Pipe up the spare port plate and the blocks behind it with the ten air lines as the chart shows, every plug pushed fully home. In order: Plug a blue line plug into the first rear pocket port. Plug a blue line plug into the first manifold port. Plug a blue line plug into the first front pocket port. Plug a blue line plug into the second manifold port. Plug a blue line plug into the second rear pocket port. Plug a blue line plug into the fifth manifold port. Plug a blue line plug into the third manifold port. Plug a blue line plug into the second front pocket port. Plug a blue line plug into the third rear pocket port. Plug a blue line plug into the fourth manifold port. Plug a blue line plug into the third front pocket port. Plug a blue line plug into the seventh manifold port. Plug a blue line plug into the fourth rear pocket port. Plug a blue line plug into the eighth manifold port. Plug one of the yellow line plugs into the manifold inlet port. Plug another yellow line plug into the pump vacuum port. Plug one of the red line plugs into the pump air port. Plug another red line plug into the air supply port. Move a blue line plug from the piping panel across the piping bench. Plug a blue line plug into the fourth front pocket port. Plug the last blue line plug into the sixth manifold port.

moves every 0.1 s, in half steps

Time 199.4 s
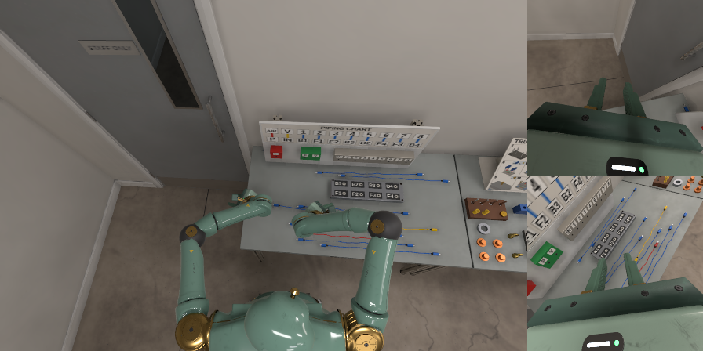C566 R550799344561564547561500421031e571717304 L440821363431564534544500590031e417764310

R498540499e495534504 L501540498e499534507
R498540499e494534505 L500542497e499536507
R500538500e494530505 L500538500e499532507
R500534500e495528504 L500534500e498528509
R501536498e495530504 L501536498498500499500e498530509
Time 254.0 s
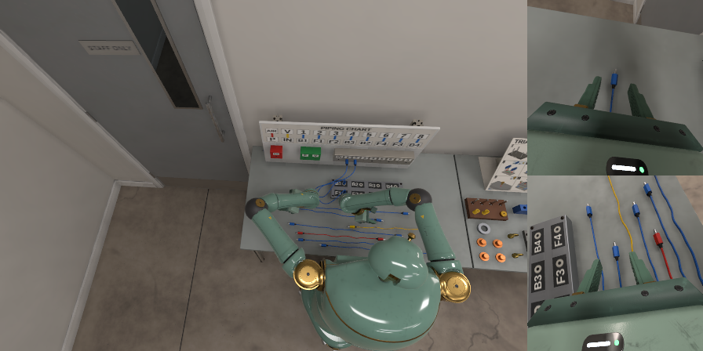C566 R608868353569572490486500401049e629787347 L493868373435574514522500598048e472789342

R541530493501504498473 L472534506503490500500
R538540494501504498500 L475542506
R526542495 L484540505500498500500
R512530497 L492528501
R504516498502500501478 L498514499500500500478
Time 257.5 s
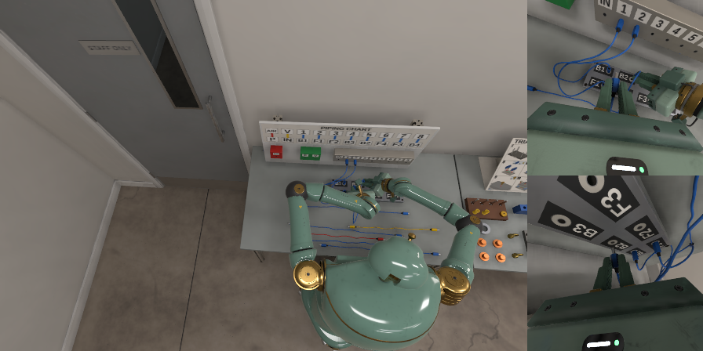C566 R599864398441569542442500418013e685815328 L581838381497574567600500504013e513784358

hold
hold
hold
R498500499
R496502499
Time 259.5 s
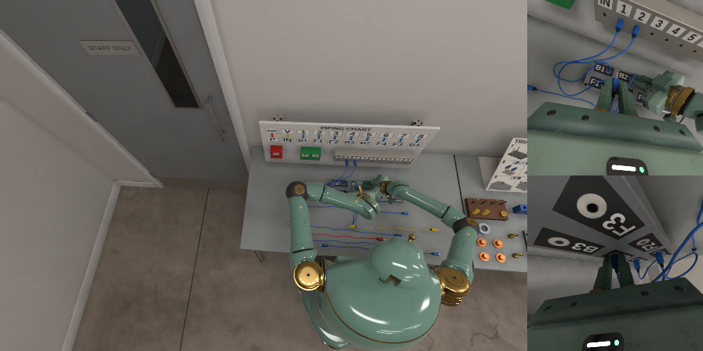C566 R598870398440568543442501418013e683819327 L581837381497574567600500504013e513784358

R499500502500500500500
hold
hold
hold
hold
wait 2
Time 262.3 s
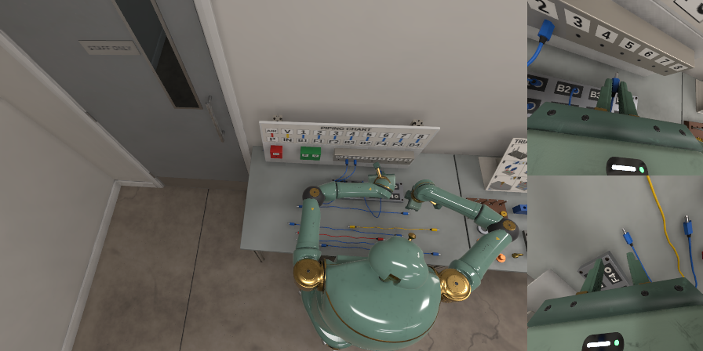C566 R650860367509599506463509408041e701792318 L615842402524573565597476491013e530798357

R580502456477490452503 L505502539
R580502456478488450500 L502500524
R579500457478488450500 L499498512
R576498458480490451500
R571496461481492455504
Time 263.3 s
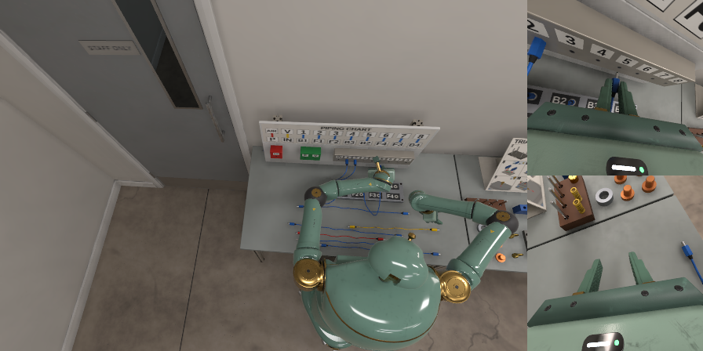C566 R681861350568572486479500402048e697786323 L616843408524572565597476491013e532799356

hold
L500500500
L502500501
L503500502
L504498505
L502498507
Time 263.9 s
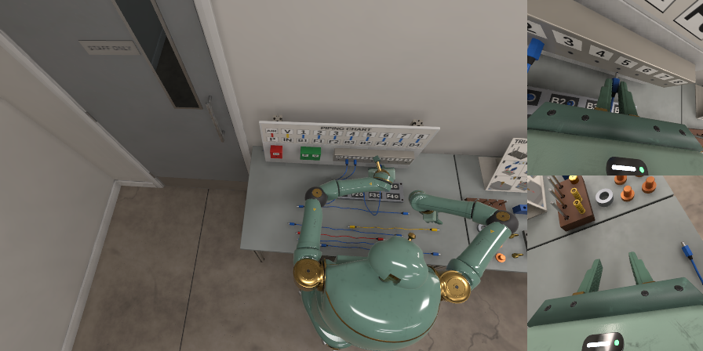C566 R681861350568572486479500402048e697785323 L616843409524572565597476491013e533799356

L501498508
L501498511
L501498511
L500500510
L500500510
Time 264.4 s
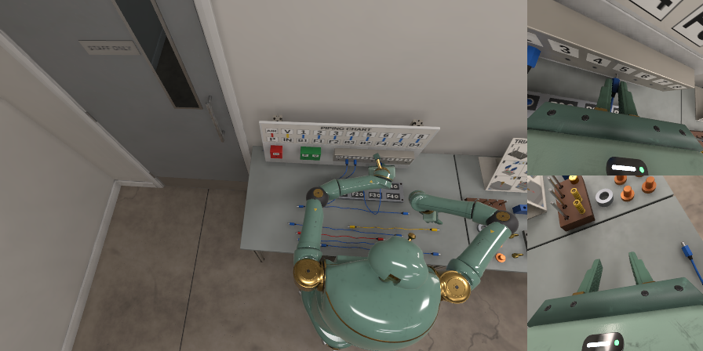C566 R681860350568572486479500402048e697785323 L617843412524572565597476491013e534799356

L500500513
L499500514
L499500514
L499500517
L500500520
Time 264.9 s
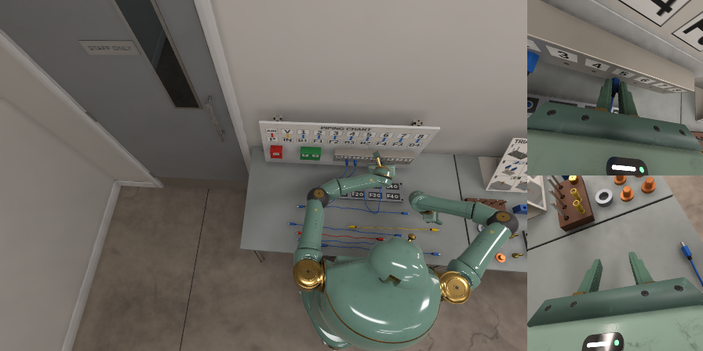C566 R681860350568572486479500402048e697785323 L617843414524573564597476491013e535799356

L500500520
L500502523
L500502503500500500500
L500502503
hold
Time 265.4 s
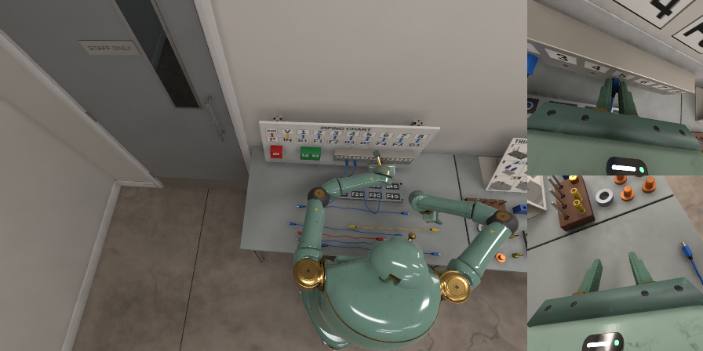C566 R681861350568572486480500402048e697785323 L617843414524574563597476491013e535798356

hold
hold
hold
R477502507500494497500
R452502513500488497500 L500502503500500500515
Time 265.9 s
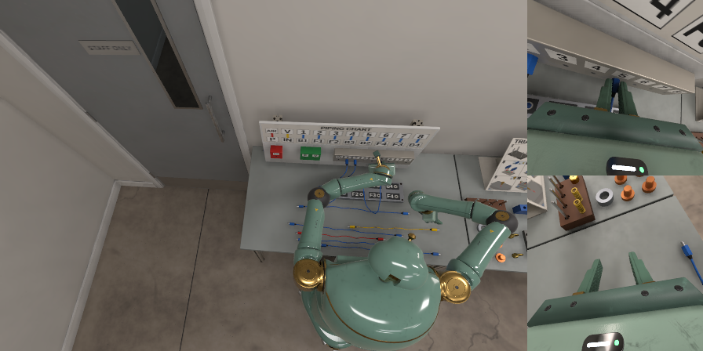C566 R679861350569572487481500402048e695785324 L617843414524573563597476491013e535798356

R428504521499484494500 L500502503500500500509
R413504524501480493500 L500498500
R405504525501478493500 L493480482
R405504525499478492500e408508553 L483460464
R408508525498478493500 L468446447500494500500
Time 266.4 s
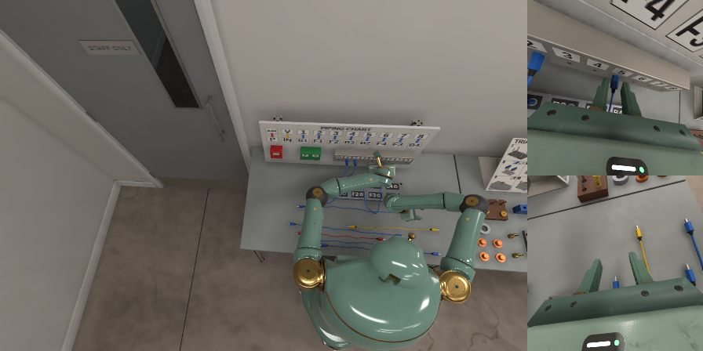C566 R656862357575567500500500400048e673785340 L615839411524573564597476491022e532797357

R417512522499480494500 L453442436499484502500
R446522514501486496500 L434450431496470505500
R474530505 L420464430495460506500e473444502
R492522501 L413472433494456508500e476436499
L409474435494454508500e482424494
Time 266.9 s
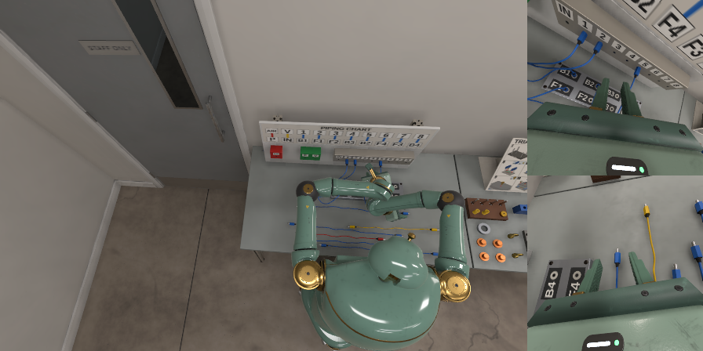C566 R643868360577564507510500400048e660791345 L597827393504575566596479518022e523784358

L406478432494450508500
L402482434494448508500
L400494440493448509500
L399508447491446508506
L399526457491444508500
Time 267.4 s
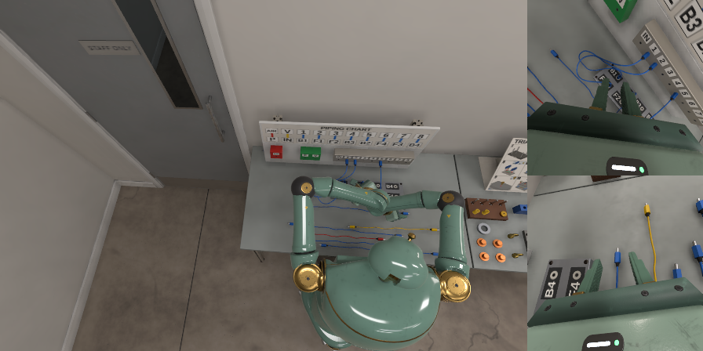C566 R643868360576564508510500401048e660791345 L571824377471578556579486560022e518762353

L400540466493444509511
L404554477493444509500
L410564486494446508505e484520508
L415574495495450506500
L422578500494454505505
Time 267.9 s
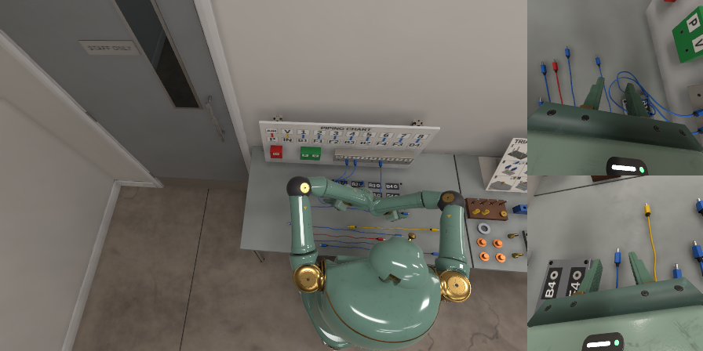C566 R643868360576564508510500401048e660791345 L546840372444577530541494591038e513763353

L426578504494458505500
L429578503495458506505
L435578503496460505500
L443572502496466505500
L463560502498478503500
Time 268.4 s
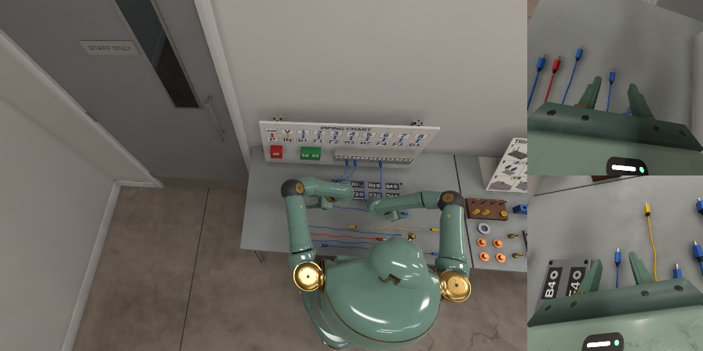C566 R643868360576564508510500401048e660791345 L528861373433575503504500600048e508777356

L484544501500490500500
L496524499
L498510499500500500500
L500504500
hold
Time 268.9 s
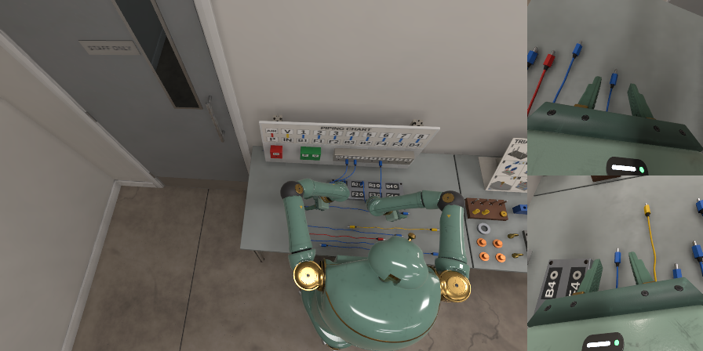C566 R643868360576564508510500401048e660791345 L525868373433574499499500600048e508782357

hold
hold
hold
R506506499501506506491 L485516496501506498475e477516497
R513514500500516510474 L471532495501510498500e462538496
R520524500500524513500 L472540496502508501500e468542496
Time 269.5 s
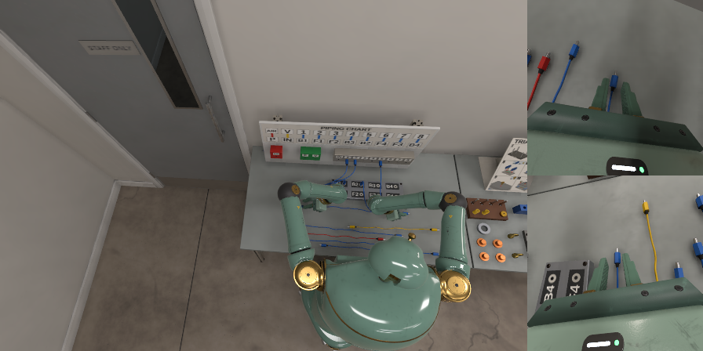C566 R645869360574567503504500400022e663792344 L522872372434575502503500600023e504786356

R522532502499524514500 L480538500e487534497
R520534500500516510500 L492528501
R514530498 L498516499
R504522498502502501500
R501512498502500501478 L500502497498500499477
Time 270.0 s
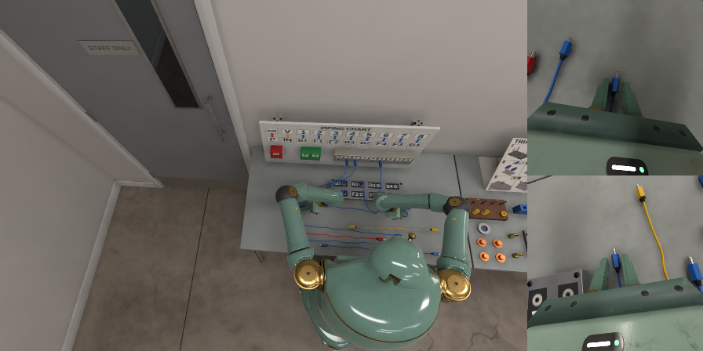C566 R649877361569572494491500400022e668799342 L520878373433574504504499600023e502792356

R500504500
hold
L500502500500500500500
R499500494 L500498497
R497486478 L499482479
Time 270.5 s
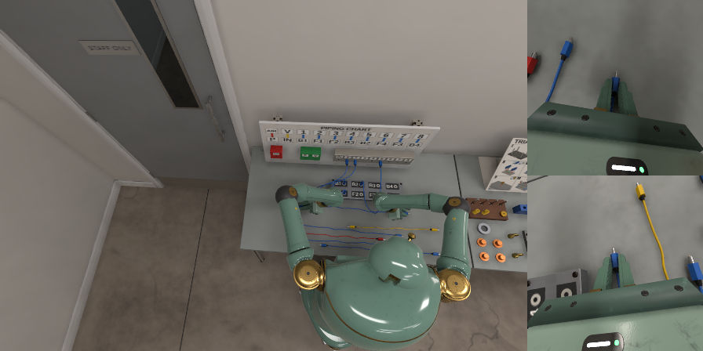C566 R649877360569572495492500400013e668799342 L520878372433574503505500600013e502792356

R493468457 L499460459501502498500
R489444439502502504500e515452497 L509434449500510500500
R487430432503504510500e529442489 L520418452499518502500
R490416451507508523500 L538412484499530502500
R486410479510512536500 L553410513500542503500
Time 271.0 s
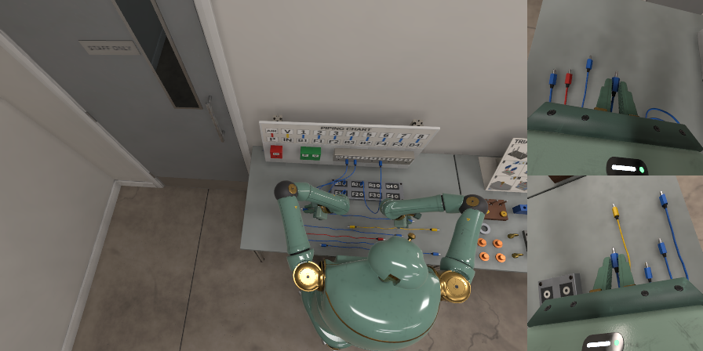C566 R646860346558581497488504401013e676785339 L526859364436575516523499597013e502776355

R478422503513514545500 L560408526500550503500
R468440518516514548500 L562408531500552503500e513450490
R458460531518514549500 L564416532500552500500
R449476539518514549500 L567428534500554500500
R445486546519514550500 L569440535502556501500
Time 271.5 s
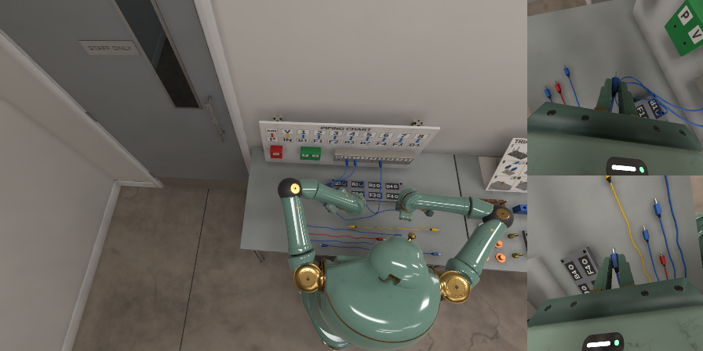C566 R635848354517598505472510405013e692782327 L544836372451575545567500574013e506764353

R440494548519514550500 L571456532502556501500
R438498551519514550500 L571472532502556501500
R437500552519514550500 L570488531501554498500e490554513
R436502554521514552500 L571506529501554498500e488574516
R434502555521514552500e509562482 L572518531501556498500
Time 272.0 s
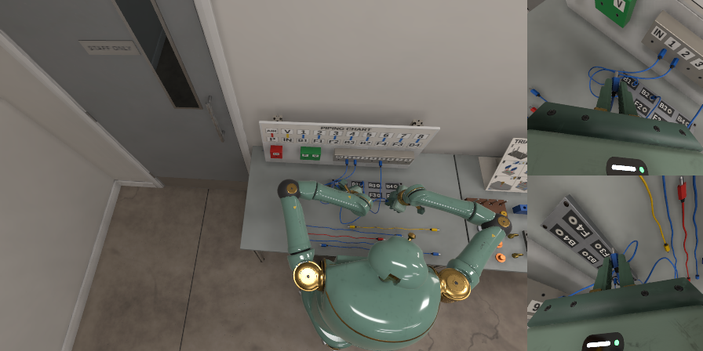C566 R618848368474594523455509411013e697794322 L563833381479574563595501531013e505774355

R437500555521514552500 L574524529501556498500
R438504554519514550500 L569528525501554498500
R438516554517512546500 L557524521503544500500
R440530548517510541500 L542518515501532498500
R453546535512508527500 L522510507501518498500
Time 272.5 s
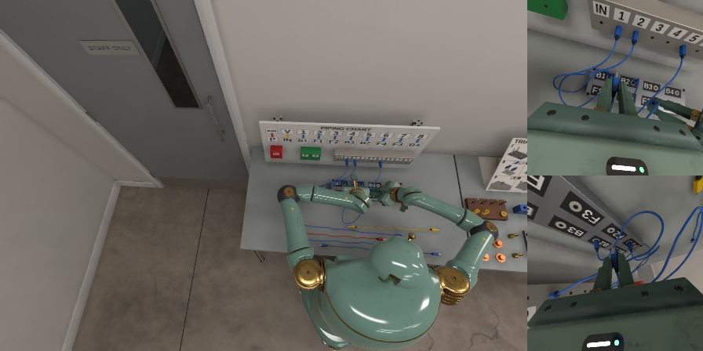C566 R602852382443572540444501417013e695811320 L578839387505574567600500492013e504792356

R467556523506504512500
R477554513502502504500 L500500497
R484544508
R492528504
R496512502
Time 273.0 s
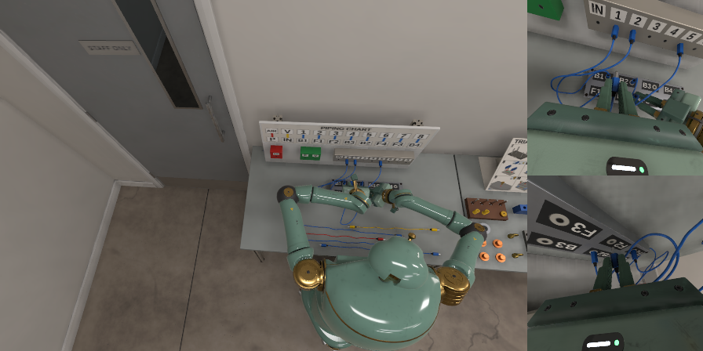C566 R597863385441569541442500418013e689821321 L579839387506574567600500491013e504793356

R498504499
hold
hold
hold
hold
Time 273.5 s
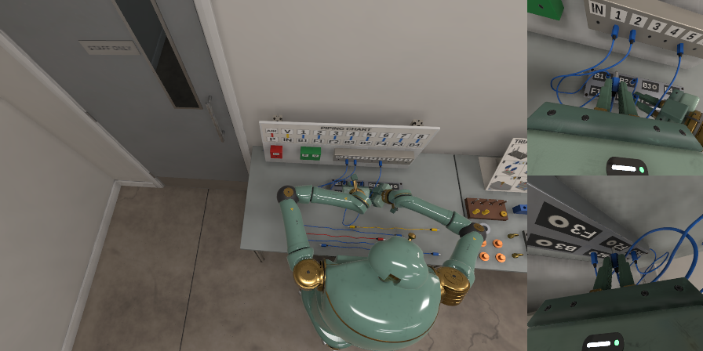C566 R597864385441569541442500418013e689821321 L579839387506574567600500491013e504793356

hold
hold
hold
R499502502
R499504502
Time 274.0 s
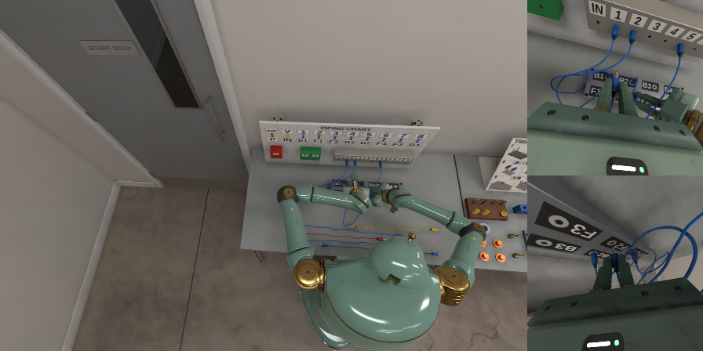C566 R597864385441569541442500418013e689821321 L579839386506574567600500491013e504793356

R500506500
R500508500
R498510499
R498510499
R500508497
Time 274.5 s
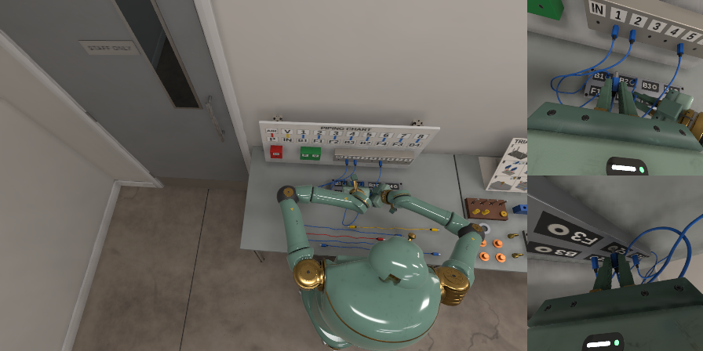C566 R597867385441569541442500418013e688822321 L579839387506574567600500491013e504793356

R500508497
R500510497
R500512497
R500514497
R500516497
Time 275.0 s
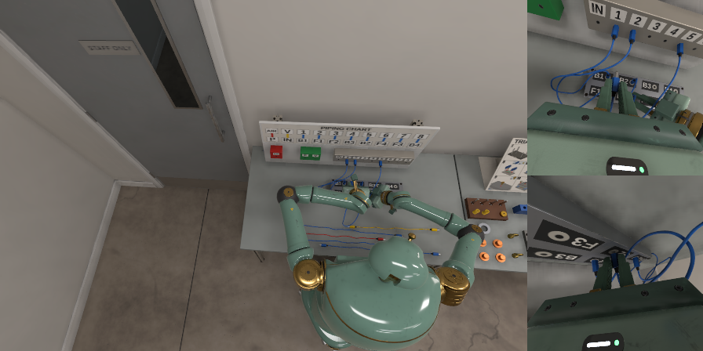C566 R597868385441569542442500418013e688823320 L579839386506574567600500491013e504793356

R500518497
R501520498
R498520499
R500522497
hold
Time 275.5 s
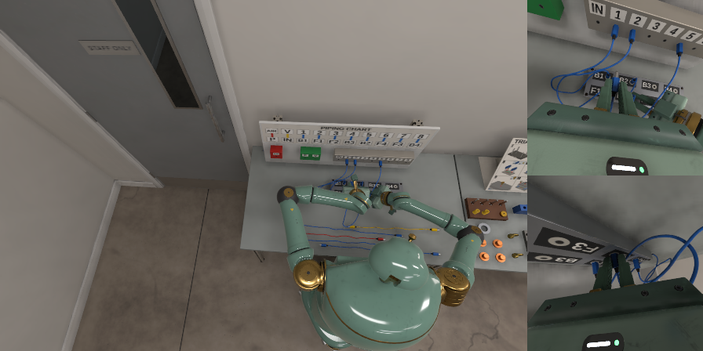C566 R597870385440567543442501418013e688824319 L579839386506574567600500491013e504793356

R499500502500500500500
R499500502498500499500
hold
hold
hold
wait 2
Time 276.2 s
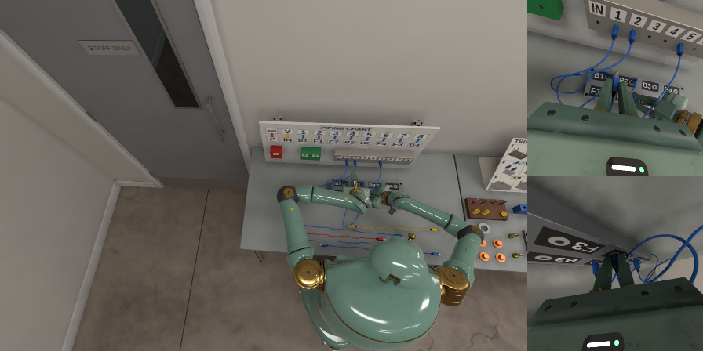C566 R597870385440568542442500418013e688824319 L579839386506574567600500491013e504793356

R499500502500500500514
R499500502500500500509
hold
R500500500
R502496497 L503500500
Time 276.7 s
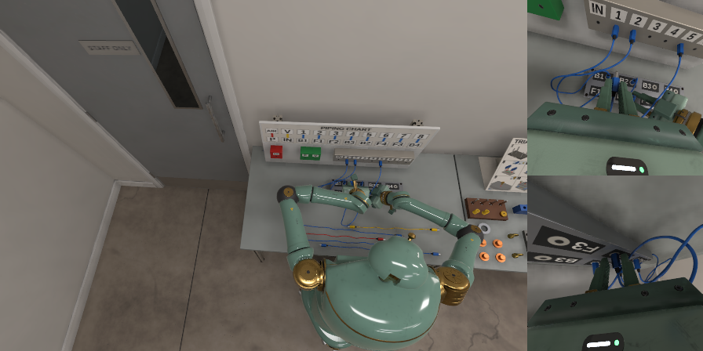C566 R597870386440568542442500418022e688824320 L579839387506574567600500491013e504793356

R514482488 L517502508
R530464478 L534506518
R548448467 L551508529
R557434458 L562510538500502500500
R561430451498498496500 L556510546
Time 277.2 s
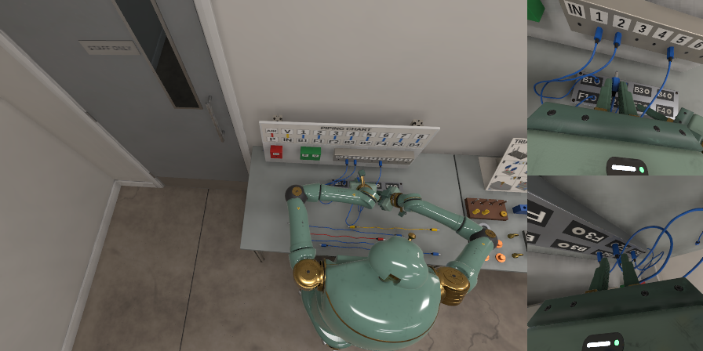C566 R607859379440568543442501419022e698817313 L589841393505574567600501491013e514795358

R559436447496496489500 L541508552
R545456441490492474500 L524504557
R535474436482490461500 L514504557
R525488438480488454500 L506504548
R521496440480486451500 L503502532
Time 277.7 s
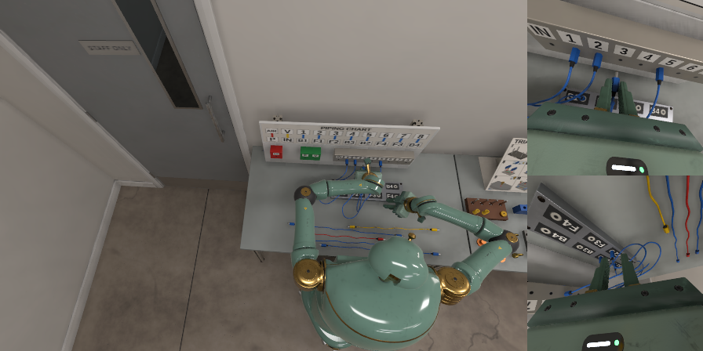C566 R619849363458585532449506414022e705803310 L596843407506574567600500491013e522797357

R518498441478486450500 L500498520500500500500
R518496441479488448500 L500498510
R520496442481488450500
R520496445480486451500
R520498447478486450500 L500498500
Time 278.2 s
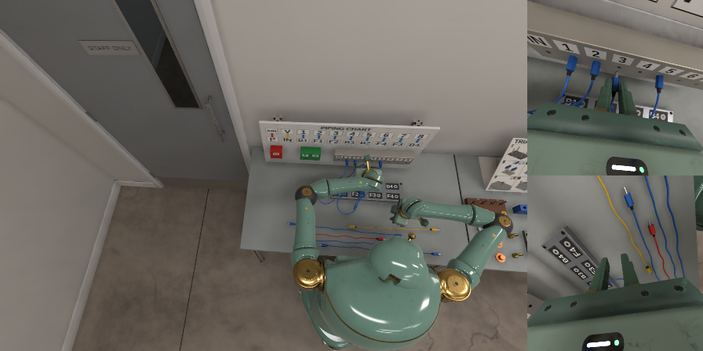C566 R624848348498599512463511408022e695791324 L596843410506574567600500491013e522798357

R521502450479488448504
R520506452481488450500
R519512456481488450510
R518524466481488450500
R517536475481488450513
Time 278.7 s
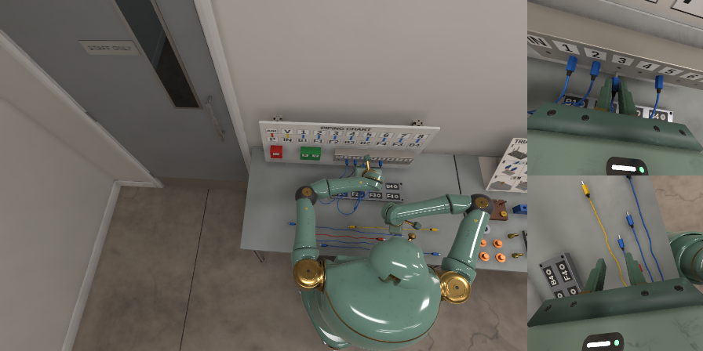C566 R629852336542591497479507403035e675780339 L596843410506574567600500491013e523798357

R514554485481488453500
R509566495485490458500
R505562496491494473500
R502548497494496488500e471546508
R501526498e494530501
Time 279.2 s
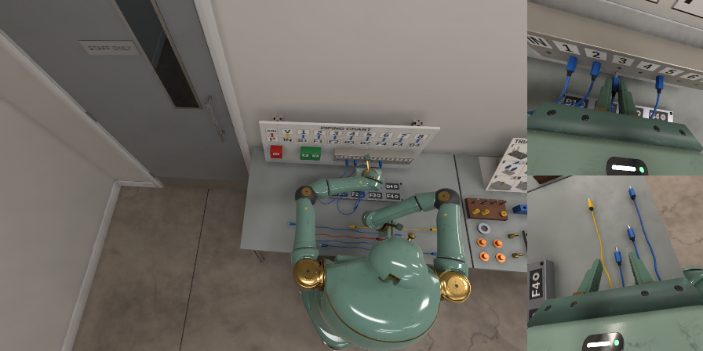C566 R631867334569572491487500401048e654789346 L596843410506574566600500491013e523798357

Re500508500
hold
hold
hold
hold
hold
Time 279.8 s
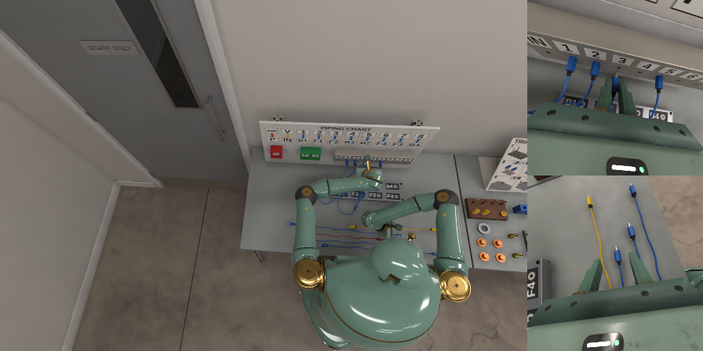C566 R631868334569572491488500401048e654790346 L596843410506574567600500491013e522798357

L502498501
L504498505
L502498507
R500500500501500498500 L502498507
L501498508
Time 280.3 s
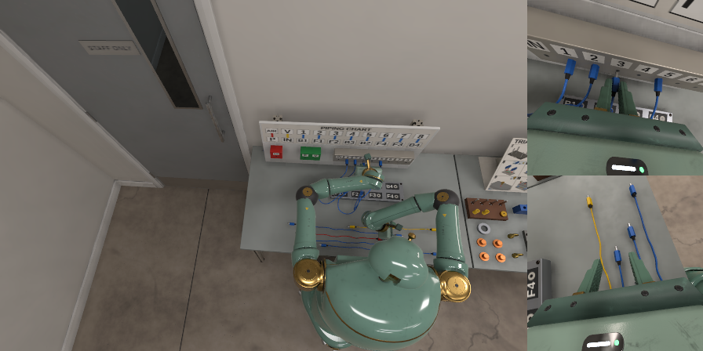C566 R631868334569572491488500401048e654790346 L597843412506574566600500491013e523798357

L501500508
L501500508
L500500510
L499500512
L500500513
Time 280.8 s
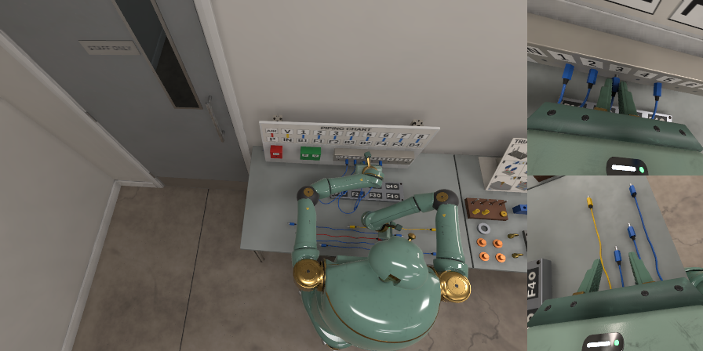C566 R631868334569572492488500401048e654790346 L597843414506575566600500491013e524798357

L500500513
R500500500 L501500516
L500500520
L500500520
L500500500500500500500
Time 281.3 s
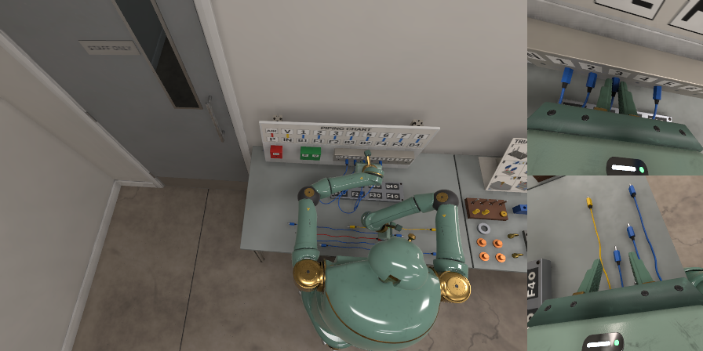C566 R631868334569572492488501401048e654790346 L597843415506575565600500491013e525798357

L499500502503500500500
hold
hold
L500500503
hold
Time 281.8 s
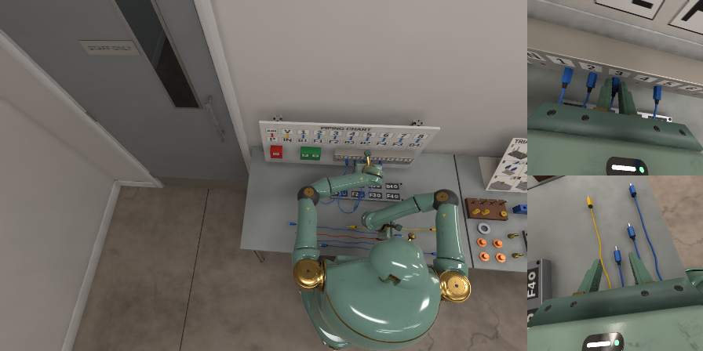C566 R631868334569572492488500401048e654790346 L597843415506575566600500491013e525798357

hold
hold
L500500503501500498514
L500500503501500498509
L500500497
L498484483
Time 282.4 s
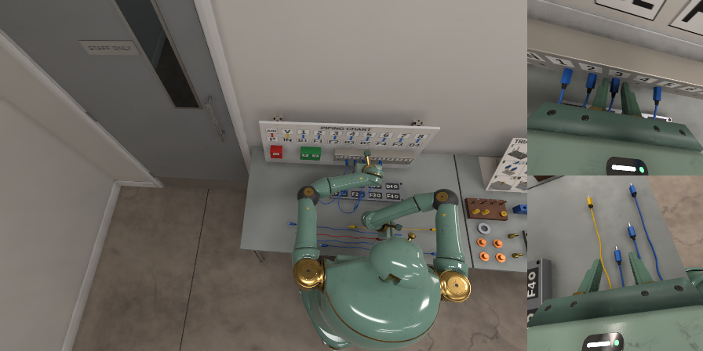C566 R631868334569572491488500401048e654790346 L597843415506575566600500491022e525798357

L496464466
L481450450502492501500
L463448433500484500500
L438464429500472500500
L416486435499460502500
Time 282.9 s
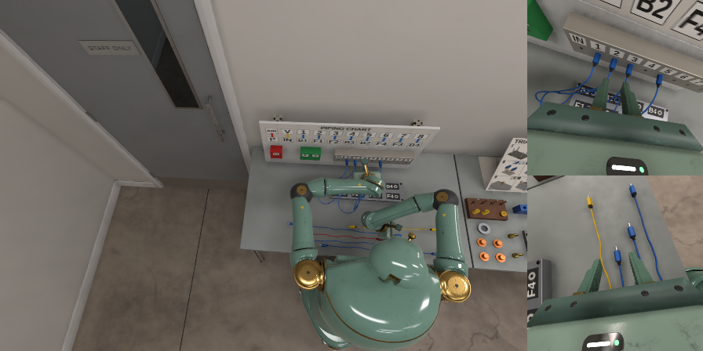C566 R631868334569572492488500401048e654790346 L587832400497574567600499506022e517791358

L404498438499454502500
L402500437499452502500e466440494
L402500437497450500500
L403500435497450500500
L402502434498450503500
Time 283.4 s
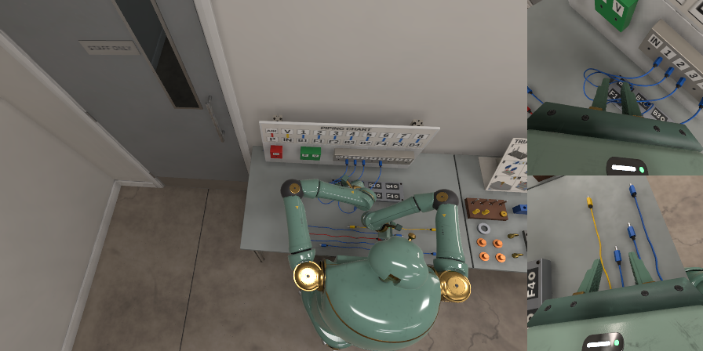C566 R631868334569572491488500401048e654790346 L561832383469574560588498548022e508776356

L400502433498450503500
L403500433499450502500
L403502433499450502503
L403510433497450500500
L407520433497448500507e471476482
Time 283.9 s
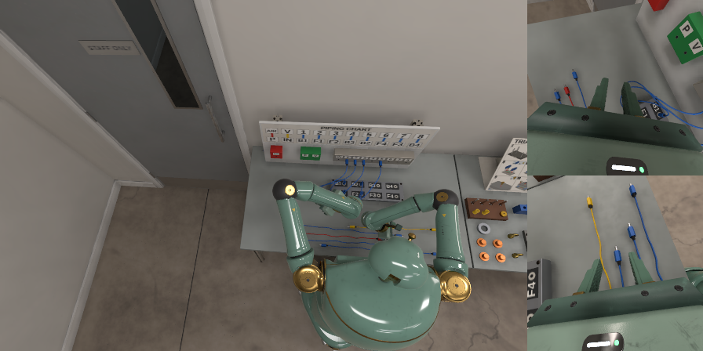C566 R631868334569572492488500401048e654790346 L535834365447575540558498581033e501760350

L416540438499448502500e476502494
L427560444499450502508e479522504
L440578454497454500500
L451588462498460499508
L462592468500464500500
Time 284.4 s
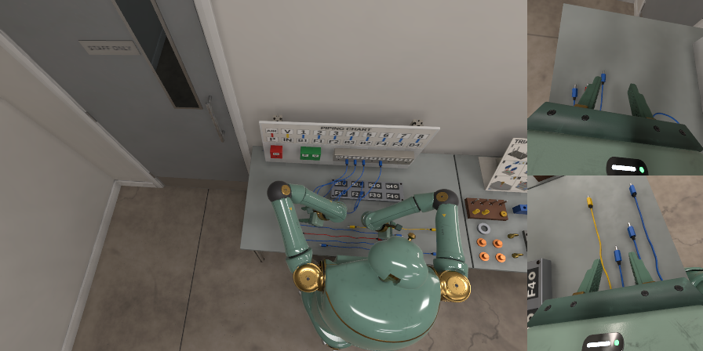C566 R631868334569572492488500401048e654790346 L518853353435575514520499598048e496767351

L469588471500468500500
L480572480500478500500e490558510
L490552490498490499500e485558503
L498530496e487542500
L498514499e488524499
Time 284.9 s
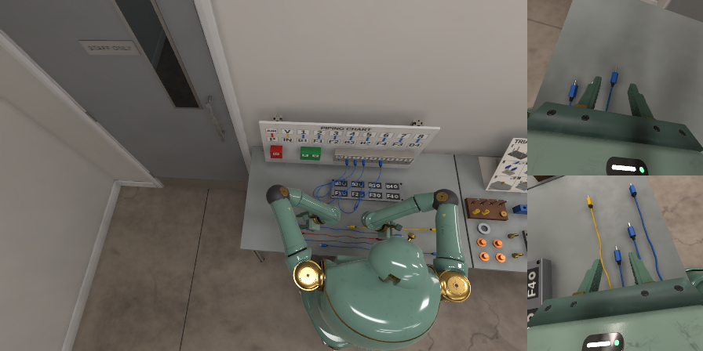C566 R631868334569572492488500401048e654790346 L514868349433574504506500600048e494783354

Le491510498
hold
hold
hold
hold
R514516495500500500475 L483514499502504501474
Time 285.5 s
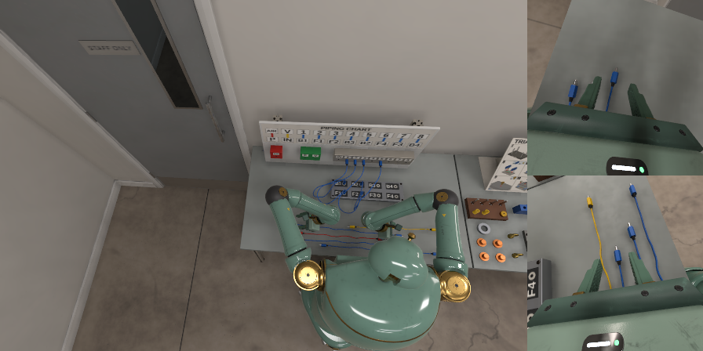C566 R632869334569572492488500401046e654790346 L513869349434575505507499600048e493784353

R526534492 L467530500502508501500e463540486
R523540493500498500500 L469540501500508500500e458556483
R516536495 L479540501e473548486
R510526497 L490528500500502500500
R503514500500500500477 L499514502500500500478
